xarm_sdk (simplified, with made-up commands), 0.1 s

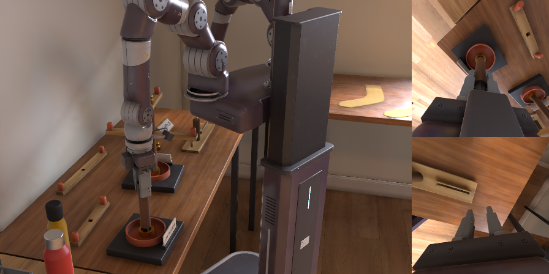R 448 -231 103, 0 0 -100, 85 -52 1, 30. L 10 477 171, 0 -1 -100, 96 -28 1, 27. Base. Camera -903 1137 856, 64 -63 -43, -70 -71 -1
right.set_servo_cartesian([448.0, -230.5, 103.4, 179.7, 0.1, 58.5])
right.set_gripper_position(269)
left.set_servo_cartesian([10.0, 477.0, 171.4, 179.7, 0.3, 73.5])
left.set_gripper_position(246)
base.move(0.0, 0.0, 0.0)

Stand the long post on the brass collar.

right.set_servo_cartesian([447.9, -230.4, 103.5, 179.7, 0.1, 58.5])
left.set_servo_cartesian([10.5, 476.6, 167.5, 179.9, -0.1, 73.5])
left.set_gripper_position(0)
base.move(0.0, 0.1, 0.0)
